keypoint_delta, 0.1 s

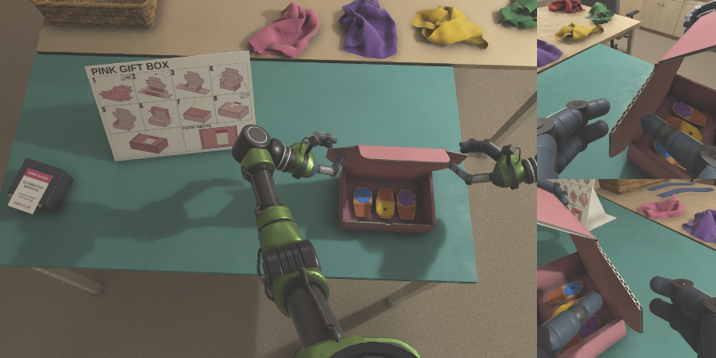R 482 1121 487, -74 46 49, 55 0 83, 44, tips 0 -32 146, 12 30 147, -12 29 147. L 165 1119 505, 79 46 42, 47 0 -88, 29, tips 0 22 144, 12 -24 146, -12 -24 146. Base. Camera 1309, 0 93 36, 100 0 0

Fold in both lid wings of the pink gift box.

R499501500504499508494499493t500510497i500492498m500492498 L500500500498499505504499495t500494498i500505499m500505499 B500500500
